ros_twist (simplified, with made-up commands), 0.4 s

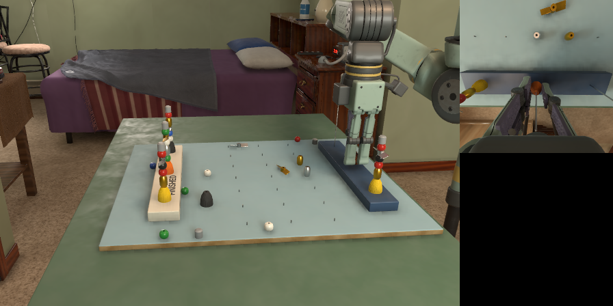R 473 46 57, 0 0 -100, 1 -100 0, 19. Base. Camera 774 783 355, -7 -93 -37, -100 8 0

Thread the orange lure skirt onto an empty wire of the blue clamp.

twist: {linear: {x: 0.000, y: 0.000, z: -0.014}, angular: {x: 0.00, y: 0.00, z: 0.00}}
gripper: {position: 0.032}
cmd_vel: {linear: {x: 0.000, y: 0.000}, angular: {z: 0.000}}
